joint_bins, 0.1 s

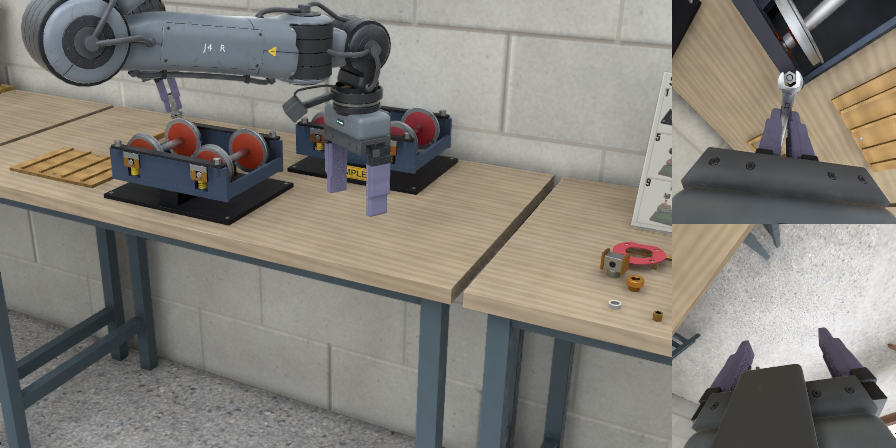R joints -50 1 -1 137 2 -87 -1, 160 -247 210, 0 0 -100, 0 -100 0, 94. L joints -4 91 -66 92 -6 0 164, 212 605 139, 23 -2 -97, -93 28 -23, 13. Torso joints 696. Base. Camera -439 -1191 638, 47 79 -39, 86 -52 0

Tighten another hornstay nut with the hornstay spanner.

128 128 128 128 128 128 128 255 136 123 135 123 99 127 127 16 128 128 128 128
